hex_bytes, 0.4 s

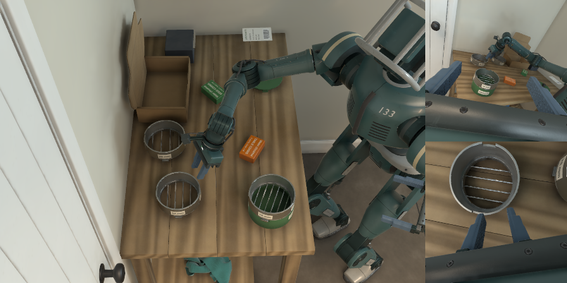R -84 1416 957, -36 92 -16, -39 1 92, 36. L 429 1199 713, -91 7 42, 40 -13 90, 110. Base. Camera 1515, -2 80 60, 100 3 0

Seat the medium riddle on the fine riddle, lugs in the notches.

A0A9DF9416CD821ADAAB8800800800800800800000800800800
